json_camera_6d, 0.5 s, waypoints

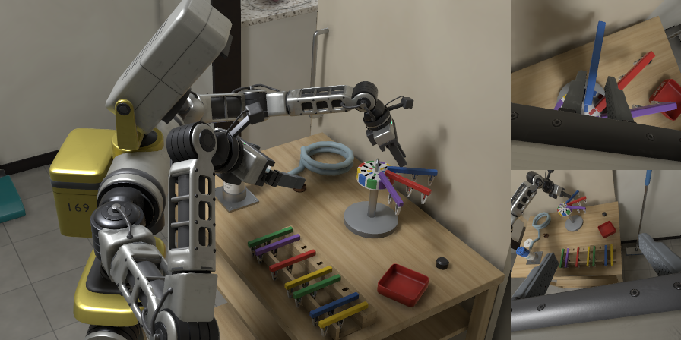R 33 -8 1256, 62 15 77, 64 47 -61, 110. L 382 -31 1892, 52 73 44, -8 55 -83, 27. Base. Camera 1236, 1 -83 -55
{"right": {"position": [0.033, -0.008, 1.256], "rotation": [0.455, -0.868, -0.198, 0.635, 0.472, -0.611], "gripper": 0.110}, "left": {"position": [0.382, -0.031, 1.892], "rotation": [0.849, -0.400, -0.345, -0.078, 0.550, -0.831], "gripper": 0.027}, "base": [0.000, 0.000, 0.000]}

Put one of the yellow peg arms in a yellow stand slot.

{"right": {"position": [0.033, -0.008, 1.256], "rotation": [0.455, -0.868, -0.198, 0.635, 0.472, -0.611], "gripper": 0.110}, "left": {"position": [0.330, -0.011, 1.825], "rotation": [0.691, -0.163, -0.704, -0.585, 0.446, -0.677], "gripper": 0.027}, "base": [0.000, 0.000, 0.000]}
